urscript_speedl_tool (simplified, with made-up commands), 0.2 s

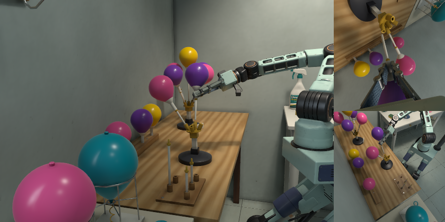R 135 237 1415, -92 36 -16, -2 -45 -89, 13. Base. Camera 517, -1 22 98, 100 3 0

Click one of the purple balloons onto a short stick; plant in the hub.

speedl(in_tool([0.004, 0.007, 0.004, 0.00, 0.00, 0.00]), a=5)
rq_move(255)
set_base([0.000, 0.000, 0.00])
